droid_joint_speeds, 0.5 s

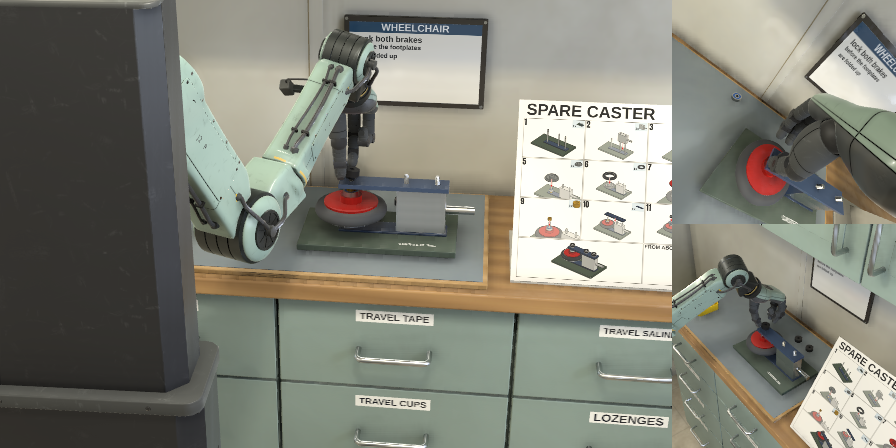R joints 25 27 97 14 -89 -19, 677 -205 1043, 0 0 -100, 100 -3 0, 33, tips 23 30 149, 31 83 150, 8 83 150, -13 48 80. Torso joints 748. Base. Camera -1099 -354 1788, 90 8 -43, 9 -100 0

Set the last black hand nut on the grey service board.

[0.04, -0.03, 0.06, 0.02, -0.04, -0.03, 0.72, -0.006, 0.007, -0.002, 0.000, -0.005, -0.001, 0.000, -0.003, 0.000, 0.000, 0.000, 0.000, 0.000, 0.000, 0.000, 0.000]
